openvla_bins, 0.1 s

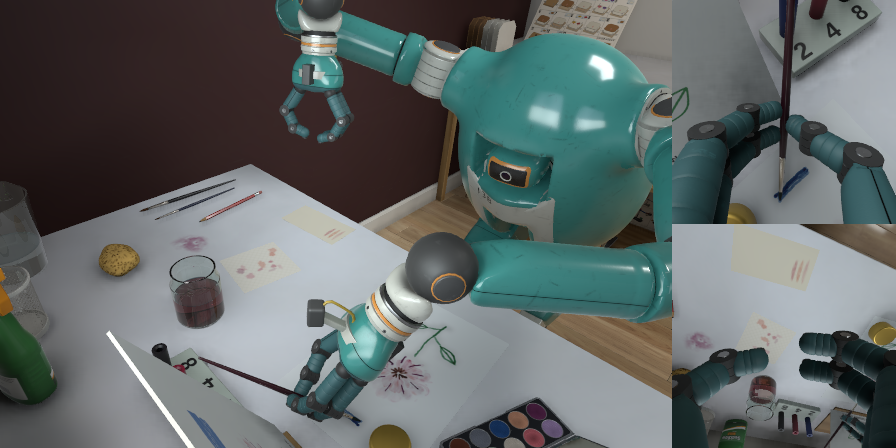R -39 -152 835, -7 90 44, 92 23 -32, 22, tips 0 -20 130, 12 19 130, -12 19 131. L -38 205 559, -62 69 38, -7 -54 84, 1, tips 0 10 145, 12 -9 147, -12 -9 147. Base. Camera 536, 1 -84 -54

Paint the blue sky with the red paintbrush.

128 128 128 128 128 128 45 128 128 128 128 128 128 128 128 128 128 128 128 128 128 128 0 128 128 128 128 128 128 128 128 128 128 128 128
